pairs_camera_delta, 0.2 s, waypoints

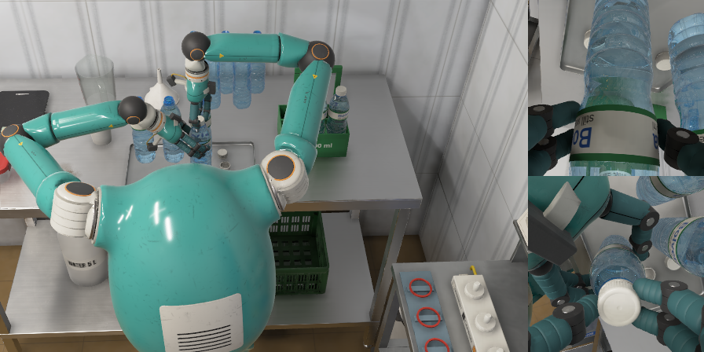R -174 -150 1763, -4 70 71, 22 -69 69, 20, tips 0 -18 144, 12 20 145, -12 18 145. L -180 -92 1822, 65 32 69, -38 -65 66, 48, tips 0 33 145, 12 -33 146, -12 -32 146. Base. Camera 1384, 3 -70 -71

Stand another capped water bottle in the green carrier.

R: position x=-1 y=+0 z=-1 rotation rx=-0.6 ry=+16.9 rz=+17.0 grip=-15 thumb thumb_x=+0 thumb_y=+36 thumb_z=-22 index index_x=+0 index_y=-32 index_z=-15 middle middle_x=+0 middle_y=-28 middle_z=-13 | L: position x=+0 y=+1 z=-1 rotation rx=+0.1 ry=-0.1 rz=+0.0 grip=-15 thumb thumb_x=+0 thumb_y=-42 thumb_z=-19 index index_x=+0 index_y=+35 index_z=-12 middle middle_x=+0 middle_y=+33 middle_z=-11 | base forward=+0 left=+0 turn_left=+0.0
